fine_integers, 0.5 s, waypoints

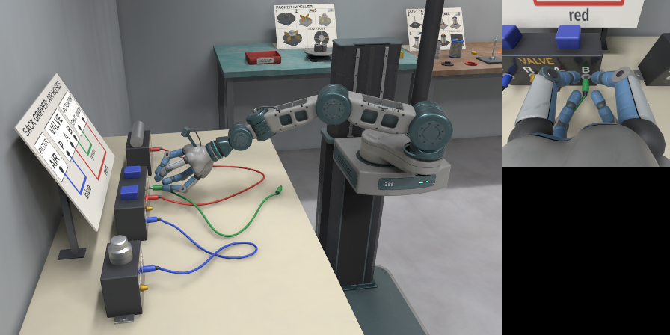R 80 -685 71, 2 -89 -46, -71 31 -63, 34, tips 0 -27 158, 26 0 158, 0 26 157, -27 0 158. Base. Camera 1376 -604 747, -88 12 -45, 14 99 0
8014,-68524,7097,9349,-22073,13510,3382,0,-2681,15800,2601,0,15758,0,2600,15745,-2657,0,15793,0,0,0

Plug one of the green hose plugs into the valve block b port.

7954,-68409,6490,8918,-21254,14422,3417,0,-2683,15794,2695,0,15807,0,2612,15800,-2685,0,15790,16,-1,2
